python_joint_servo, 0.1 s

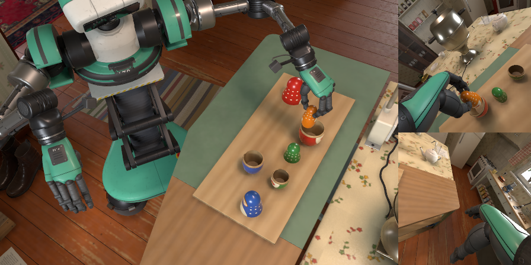R joints 95 44 -47 104 -120 103 -136, 577 -187 1036, 0 0 -100, 100 0 0, 96, tips 15 -12 123, 21 106 124, 4 106 125, -13 107 122, -28 104 102. L joints 66 88 -35 105 70 -74 40, 541 476 954, 5 -2 -100, -92 -38 -4, 22, tips 14 -29 124, 24 -65 125, 6 -65 125, -10 -43 56, -22 -42 51. Torso joints 146. Camera 1080 -20 1774, -58 16 -80, 35 93 -7
right.servo_j([1.658, 0.764, -0.813, 1.816, -2.095, 1.800, -2.374])
right.gripper.move(0.096)
right.move_thumb(0.015, -0.012, 0.123)
right.move_index(0.021, 0.106, 0.124)
right.move_middle(0.004, 0.106, 0.125)
right.move_ring(-0.013, 0.107, 0.122)
right.move_little(-0.028, 0.104, 0.102)
left.servo_j([1.145, 1.539, -0.606, 1.826, 1.221, -1.291, 0.691])
left.gripper.move(0.022)
left.move_thumb(0.014, -0.029, 0.124)
left.move_index(0.024, -0.065, 0.125)
left.move_middle(0.006, -0.065, 0.125)
left.move_ring(-0.010, -0.043, 0.056)
left.move_little(-0.022, -0.042, 0.051)
torso.move(0.146)

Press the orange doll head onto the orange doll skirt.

right.servo_j([1.659, 0.765, -0.811, 1.816, -2.094, 1.801, -2.374])
left.servo_j([1.249, 1.326, -0.648, 1.802, 1.062, -1.424, 0.754])
left.gripper.move(0.007)
left.move_thumb(0.017, -0.051, 0.117)
left.move_index(0.022, -0.055, 0.122)
left.move_middle(0.006, -0.056, 0.122)
